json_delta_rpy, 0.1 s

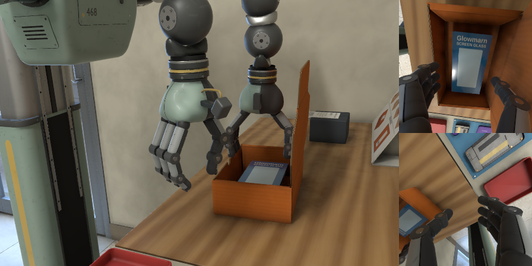R 440 -248 913, 0 0 -100, -54 -84 0, 48, tips 0 -34 145, 23 32 147, 0 32 147, -23 32 147. L 487 9 868, -3 0 -100, 100 3 -3, 100, tips 0 60 145, 23 -57 146, 0 -58 147, -23 -58 147. Base. Camera 662 -759 1135, -37 89 -28, 93 37 -5

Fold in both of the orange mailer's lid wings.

{"right": {"position": {"x": 3.3, "y": 1.0, "z": 2.5}, "rotation": {"roll": 0.4, "pitch": -0.4, "yaw": 2.3}, "ring": {"ring_x": 0.0, "ring_y": 1.3, "ring_z": -0.3}}, "left": {"position": {"x": -1.3, "y": 6.8, "z": 4.6}, "rotation": {"roll": 0.0, "pitch": 0.0, "yaw": -2.8}, "grip": 0.79, "thumb": {"thumb_x": 0.0, "thumb_y": -2.7, "thumb_z": 0.0}, "index": {"index_x": 0.0, "index_y": 2.2, "index_z": 0.0}, "middle": {"middle_x": 0.0, "middle_y": 1.7, "middle_z": 0.0}, "ring": {"ring_x": 0.0, "ring_y": 1.1, "ring_z": 0.2}}}
